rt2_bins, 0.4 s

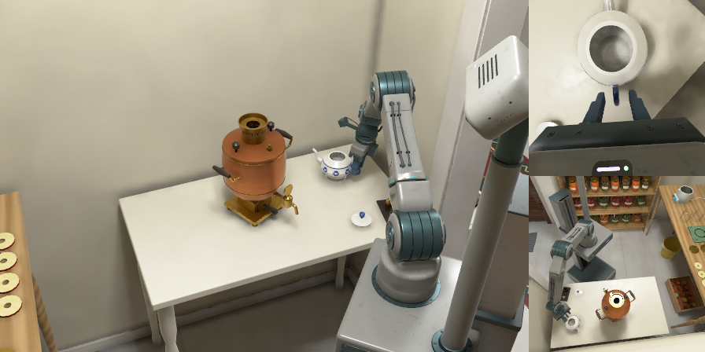R 329 -552 61, 13 -1 -99, -14 -99 0, 40. Base. Camera -27 1106 1356, 30 -72 -62, -92 -38 0

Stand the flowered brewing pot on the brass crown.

0 130 127 112 128 128 128 163 128 128 128
